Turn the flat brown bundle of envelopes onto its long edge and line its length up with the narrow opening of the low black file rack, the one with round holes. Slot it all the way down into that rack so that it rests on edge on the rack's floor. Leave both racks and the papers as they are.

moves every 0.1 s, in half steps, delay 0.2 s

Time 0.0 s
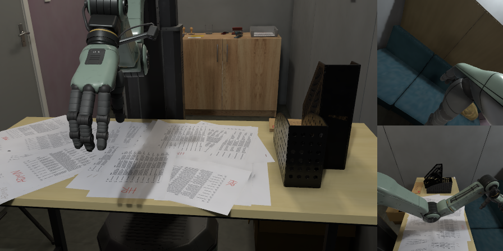C523 R456572415500600500486500401115t519487648i527625649m505626650r484626645e453559520

hold
R509504513500498500500t500503501i500496501m500496500r500496500
R524508534501496503500t500507501i500493501m500493500r500493500
R539514557500492504500t500510501i500490501m500490500r500490500
R551520573499490506500t500511500i500490500m500489500r500489500
R559524581501488507500t500504501i500499500m500499500r500495500
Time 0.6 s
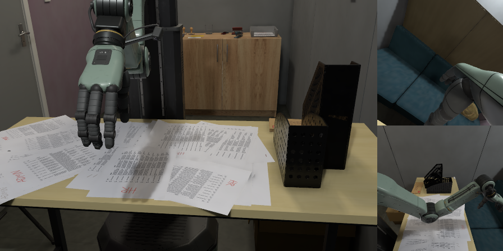C523 R459573420499600500488500401108t520492649i527619650m505621650r484621645e455561522

R559524584502488505500t500517501i500492501m500495500r500496500
R559524581502488505500t500501500i500500499m500498500
R559526581504488506500i500498499m500496500r500498500
R560526582504488506500t500498499i500501499m500498500
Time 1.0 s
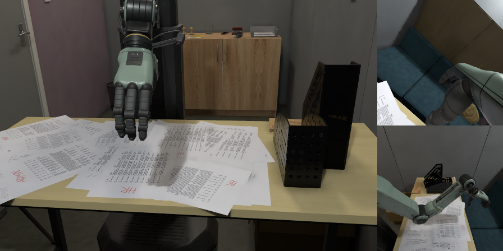C523 R473579440494600499498499400084t520507650i527609651m505612650r484612645e460571540

R560524582504488506500t501516500i500492501m500494500
R560524582502488505500t500499500i500499500m500499500
R560524582502488505500i500501500m500501500
R558524583504488506500
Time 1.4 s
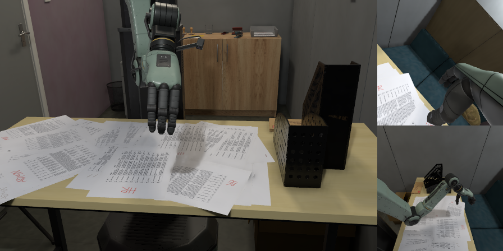C523 R484583456489599499506500400078t520511649i527607650m505608650r484612645e462575551

R558524583504488506500t500496499
R558524583502488505500
R558524583502488505500
R558524583502488505500
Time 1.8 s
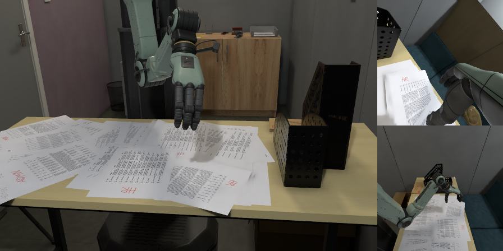C523 R497588474484599498515501401089t519502649i527610650m505611650r484611645e462579564

R558524583502488505500
R558524583502488505500
R558524583502490505500
R558524583504490506500
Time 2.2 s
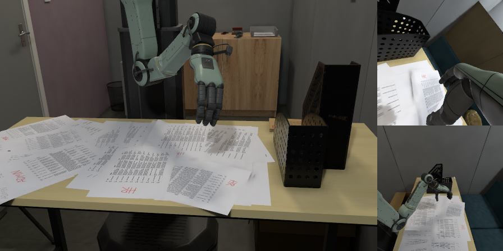C523 R510594493480598497524502403090t519502649i527610650m505611650r484611645e460581575

R560524582504488506500
R561524580502488505500
R561526580502488505500
R561526580504488506500
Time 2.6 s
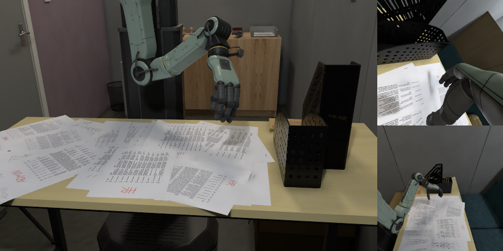C523 R522599511475597495532503405090t519502649i527610650m505611650r484611645e458581580

R562528579504488506500
R566530576505488504500
R568530575505488504500
R570532571504488506500
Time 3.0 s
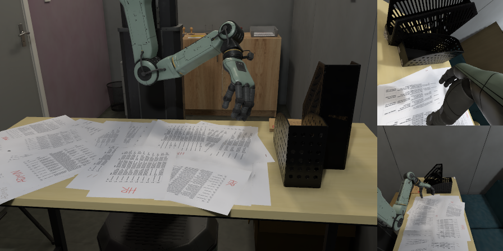C523 R538605530470595493541506409090t519502649i527610650m505611650r484611645e462581581

R573534566504488506500
R575538561504488506500
R577540557504488506500
R567534545503488504500
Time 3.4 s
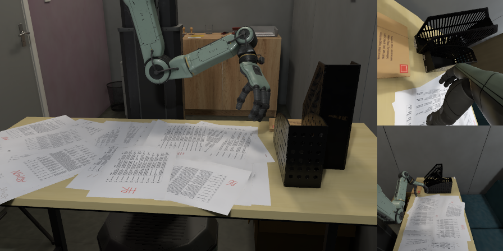C523 R551612543466594491548509413090t519502649i527610650m505611650r484611645e469580582

R549524532504492502500
R527512517502496501500
hold
hold
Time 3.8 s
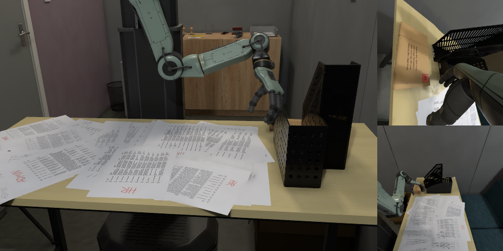C523 R564618552463592490554513416090t519502649i527610650m505611650r484611645e480577583

R500502500
R500514500
R502526501503500499500
R502536501
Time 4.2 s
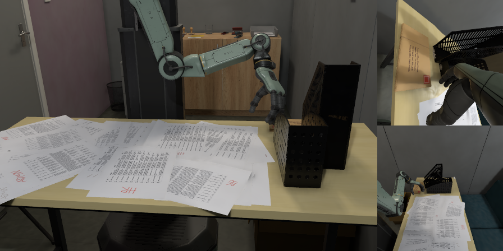C523 R564619553463592490554512417090t519502649i527610650m505611650r484611645e481577583

R505540504501498498500
R509528518
R515512529
R519504538
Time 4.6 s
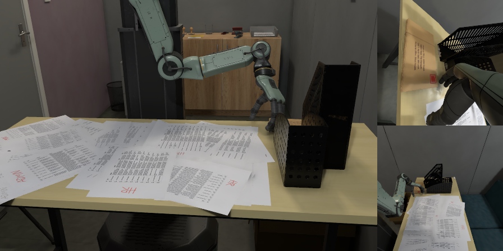C523 R565627554463593491554513417090t519502649i527610650m505611650r484611645e480577583

R520504541
R520502541i502499500
R519498538t500503500i502498500m500498500r500498500
R514478527502498501500t500506500i501494500m500495500r500495500
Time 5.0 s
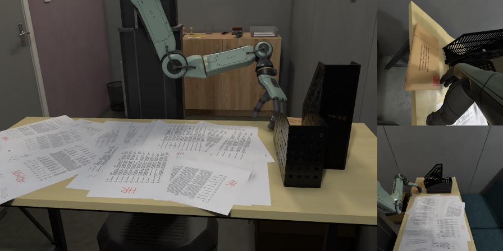C523 R569627561464593490554512417090t519502649i526612650m505611650r484611645e484576585

R511458514501494503500t500509500i500492500m500491500r500492500
R513460515497486507500t500511500i500490500m500490500r500490500
R519474525490476511500t500511500i500489500m500489500r500489500
R523484531489470514500t500511500i500489500m500489500r500489500
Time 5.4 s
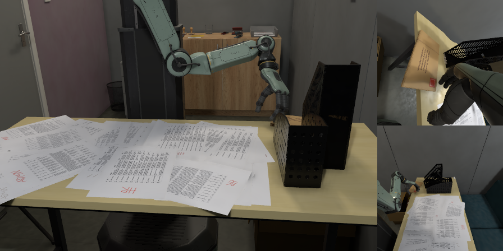C523 R572622567463592488557512419077t520509649i527605650m505604650r484605645e487575587

R524486534488468516500t500510500i500489500m500489500r500489500
R525490532489468514500t500509500i500489500m500489500r500489500
R524492529489468514500t500509500i500490500m500495500r500494500
R521496526489468514500t500507500i500495500m500495500r500495500
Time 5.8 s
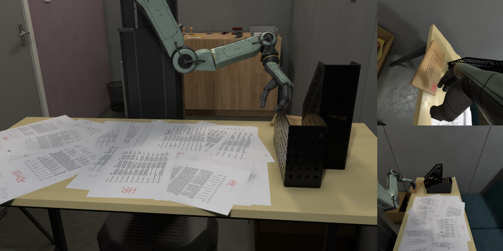C523 R578617573458585469575513435047t520523649i527589650m505589650r484590645e493572592

R521498526489468514500t500502500i500497500m500496500r500496500
R521502526489468514500t500498500i501500500m500499500
R519502525489468514500t500506498i500495499m500498499
R519504520489468514500t500501500i500499500m500499500
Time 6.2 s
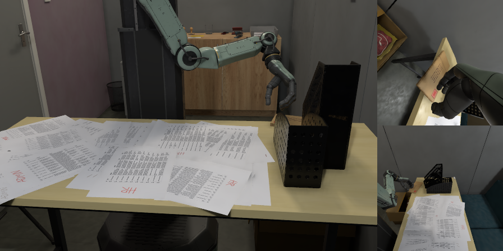C523 R583617578458576451587518453037t520528649i527584650m505584650r484584645e496570595

R517506519489468514500t500503500i500499500
R516508517489468514500t501509498i500495499m500496499
R516510517490468515500t500499500i500501500m499500500
R515510516490468515500m500501500
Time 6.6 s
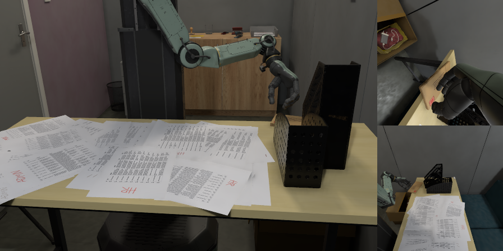C523 R586617582463567436593524471033t520530648i527582650m505583650r484583645e498570598

R514510513489468514500t499494502
R512512512489468514500
R512514512489468514500
R510514511489470514500
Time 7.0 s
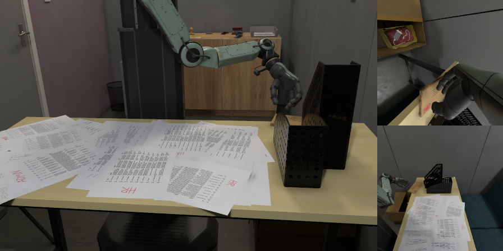C523 R590619584472557423594534492034t519529649i527582650m505583650r484583645e498569600

R507514508488470516500
R507514508486468515500
R505516507486468515500
R504516506488470516500
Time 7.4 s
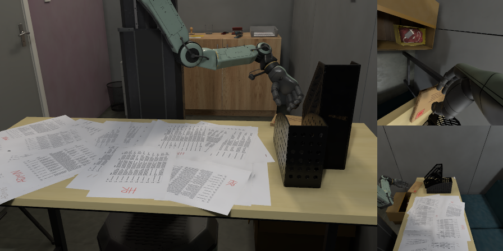C523 R593622586485546413588546510034t519529649i527583650m505583650r484583645e497569601

R503516504488470516500
R501516503486470515500
R499514502486470515500
R499514502488470516500
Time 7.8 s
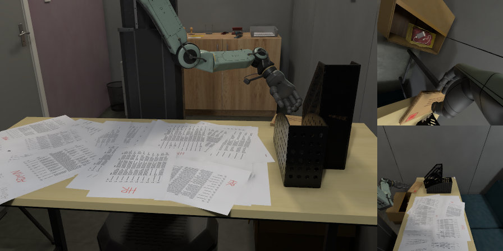C523 R595625587502536407578558524034t519529649i527583650m505583650r484583645e495571601

R498514504487470518500
R496514503485470517500
R495512502486470515500
R493512501485470517500
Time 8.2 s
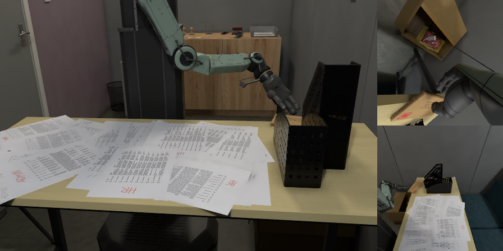C523 R595628588522526406561572534034t519529649i527583650m505583650r484583645e490573599

R494512499485472517500
R493510501485472517500
R489510499483472516500
R488508501483470516500
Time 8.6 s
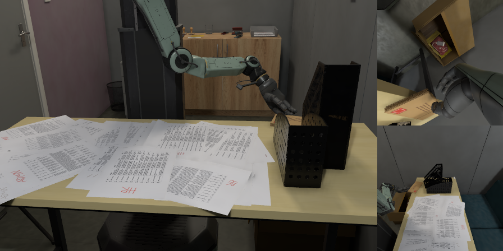C523 R595630588537520410545582537034t519529649i527583650m505583650r484583645e486574598

R488508501484470519500
R488506501484472519500
R487506500483472516500
R486506502483472516500
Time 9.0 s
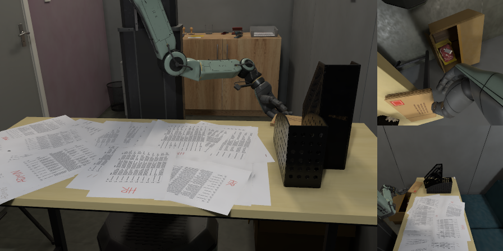C523 R593631589555516418524591534034t519529649i527583650m505583650r484583645e481576596

R485504504483472516500
R485502504481474516500
R483502503481474517500
R482500505482472518500
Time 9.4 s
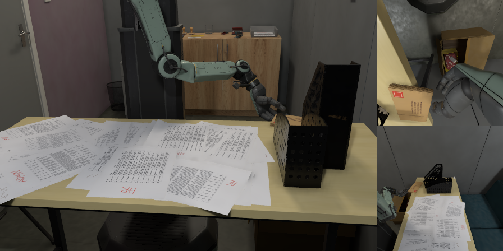C523 R591633590570514430506597525034t519529649i527583650m505583650r484583645e475578594

R484500506483474516500
R488500503486480511500
R492500503490486506500
hold
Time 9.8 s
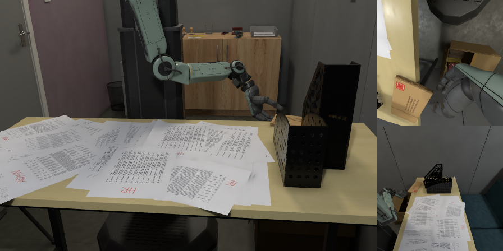C523 R588633591581515443489599511034t519529649i527583650m505583650r484583645e470579592

hold
hold
R498500490497506496500
R496500480495512493500
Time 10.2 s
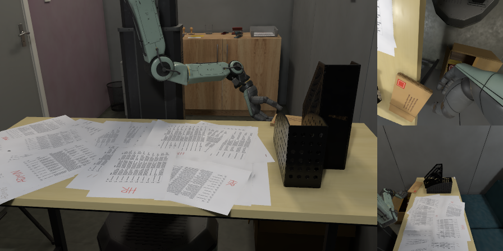C523 R587633592583515446487599508034t519529649i527583650m505583650r484583645e468580591

R497502474494516490500
R498502472494516490500
R498502472494516490500
R497502474493514492500t500504499m500499500r500498500
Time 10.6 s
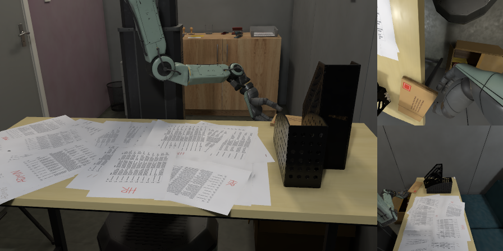C523 R586633587578508438493600505034t519529649i527583650m505583650r484583645e469579591

R499502479495510493500t500507499i500496500m500495500r500495500
R499500484498508495500t500506500
R500500491499504497500m500495500r500495500
Rt500503500i500496500m500495500r500495500
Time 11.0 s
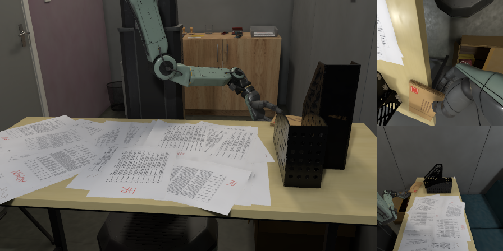C523 R586633581572501431500600501026t519535648i527580650m505579650r484579645e472579592

Rt500504500m500495500r500495500
Rt500504500i500496500m500495500r500495500
Rt500504500i500496500m500495500r500495500
Rt500499500i500496500m500495500r500495500
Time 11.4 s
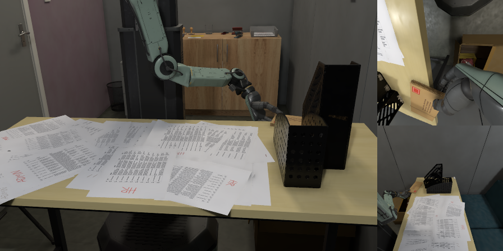C523 R586633581572500430500600500017t520538649i527576650m505573650r484573645e472579592

Ri500496500m500495500r500495500
Ri500496500m500495500r500495500
Ri500496500m500501500r500495500
Ri500496500r500495500
